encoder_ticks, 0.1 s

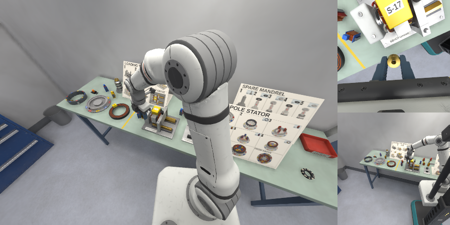R joints -44 21 108 0 51 -98, 411 340 160, 0 0 -100, -62 -79 0, 25. Torso joints 506. Base. Head 4 49. Camera 1 156 684, 65 5 -76, 8 -100 0
1547,2284,3280,2052,2629,931,25,506,0,0,2048,2099,2609

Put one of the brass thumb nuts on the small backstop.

1578,2233,3315,2045,2650,626,0,506,0,0,2048,2097,2610
